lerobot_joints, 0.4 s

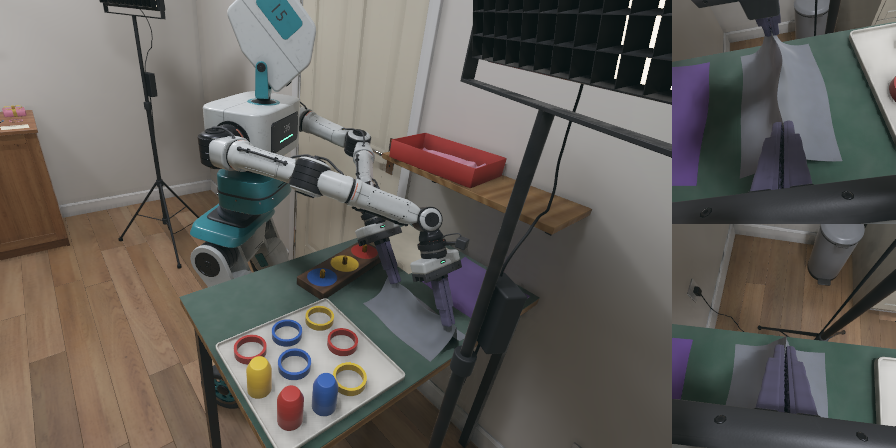R joints 92 17 -122 39 -92 58 66, 736 -331 78, 40 -30 -87, -61 -79 0, 2. L joints 82 -11 -99 62 56 -49 50, 582 -215 79, 51 -39 -76, -61 -80 0, 2. Torso joints 336. Base. Camera 637 -1118 723, -23 85 -48, 95 30 8
{"right_j1.pos": 92.3, "right_j2.pos": 17.5, "right_j3.pos": -121.6, "right_j4.pos": 38.7, "right_j5.pos": -92.1, "right_j6.pos": 57.7, "right_j7.pos": 66.2, "right_grip.pos": 1, "left_j1.pos": 81.7, "left_j2.pos": -10.9, "left_j3.pos": -99.3, "left_j4.pos": 61.7, "left_j5.pos": 56.2, "left_j6.pos": -49.2, "left_j7.pos": 50.1, "left_grip.pos": 1, "t1.pos": 335.8, "forward.pos": 0.0, "left.pos": 0.0, "turn_left.pos": 0.0}

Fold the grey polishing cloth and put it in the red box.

{"right_j1.pos": 97.8, "right_j2.pos": 20.0, "right_j3.pos": -121.6, "right_j4.pos": 45.5, "right_j5.pos": -92.3, "right_j6.pos": 61.4, "right_j7.pos": 68.2, "right_grip.pos": 1, "left_j1.pos": 86.5, "left_j2.pos": -9.2, "left_j3.pos": -97.2, "left_j4.pos": 65.9, "left_j5.pos": 61.0, "left_j6.pos": -53.3, "left_j7.pos": 49.4, "left_grip.pos": 1, "t1.pos": 336.1, "forward.pos": 0.0, "left.pos": 0.0, "turn_left.pos": 0.0}
